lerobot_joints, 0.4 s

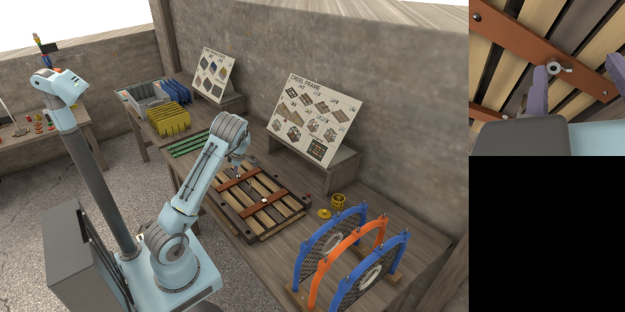R joints -7 43 33 100 -32 53 -104, 496 278 92, -12 11 -99, 70 72 0, 59. Torso joints 497. Base. Camera -10 -622 950, 39 70 -60, 84 -54 -8
{"j1.pos": -6.8, "j2.pos": 43.2, "j3.pos": 33.4, "j4.pos": 100.0, "j5.pos": -32.1, "j6.pos": 53.3, "j7.pos": -103.8, "grip.pos": 82, "t1.pos": 496.6, "forward.pos": 0.0, "left.pos": 0.0, "turn_left.pos": 0.0}

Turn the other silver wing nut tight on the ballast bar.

{"j1.pos": -15.5, "j2.pos": 41.6, "j3.pos": 26.9, "j4.pos": 99.7, "j5.pos": -38.3, "j6.pos": 52.5, "j7.pos": -95.3, "grip.pos": 82, "t1.pos": 496.6, "forward.pos": 0.0, "left.pos": 0.0, "turn_left.pos": 0.0}
